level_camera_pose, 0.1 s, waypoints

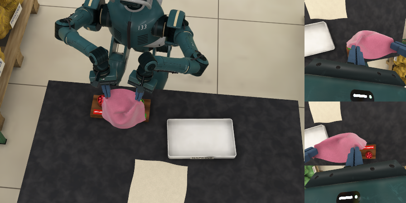R -179 1519 916, 10 96 -27, -99 9 -4, 2. L -45 1512 895, -19 96 -22, -91 -8 42, 2. Base. Camera 1812, 1 87 50, 100 -1 0
R455880479510596473401509496002 L489878474481596478409492542002 B500500500

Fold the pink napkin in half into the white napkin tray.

R466878489511598483401511500000 L499877483482598489410489543000
